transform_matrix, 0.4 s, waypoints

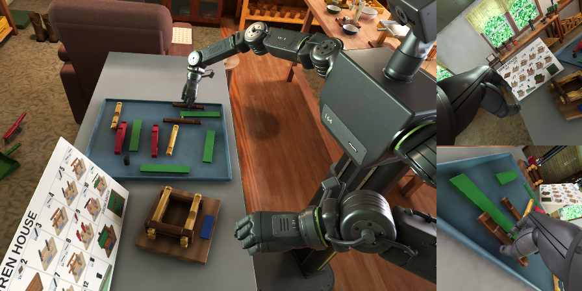R 398 -574 28, 20 -7 -98, 34 94 0, 7, tips 12 27 105, 13 55 105, 5 37 55, -8 34 50, -18 33 45. L 507 220 375, 19 -21 -96, -91 32 -25, 18, tips 13 -18 104, 13 -61 105, 5 -37 62, -8 -34 56, -18 -33 50. Base. Camera 689 413 861, -30 -63 -72, -94 32 11
right matrix: -0.920 0.338 0.198 0.398 0.330 0.941 -0.073 -0.574 -0.211 -0.002 -0.977 0.028; gripper: 0.007; thumb: 0.012 0.027 0.105; index: 0.013 0.055 0.105; middle: 0.005 0.037 0.055; ring: -0.008 0.034 0.050; little: -0.018 0.033 0.045
left matrix: -0.357 -0.914 0.191 0.507 -0.924 0.316 -0.213 0.220 0.134 -0.253 -0.958 0.375; gripper: 0.018; thumb: 0.013 -0.018 0.104; index: 0.013 -0.061 0.105; middle: 0.005 -0.037 0.062; ring: -0.008 -0.034 0.056; little: -0.018 -0.033 0.050
base: 0.000 0.000 0.000

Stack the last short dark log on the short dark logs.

right matrix: -0.903 0.383 0.195 0.419 0.374 0.924 -0.083 -0.536 -0.212 -0.002 -0.977 0.095; gripper: 0.000; thumb: 0.013 0.035 0.103; index: 0.014 0.047 0.103; ring: -0.008 0.035 0.049; little: -0.018 0.035 0.043
left matrix: -0.356 -0.915 0.190 0.506 -0.925 0.315 -0.214 0.220 0.136 -0.252 -0.958 0.375; thumb: 0.013 -0.019 0.104; index: 0.012 -0.061 0.105
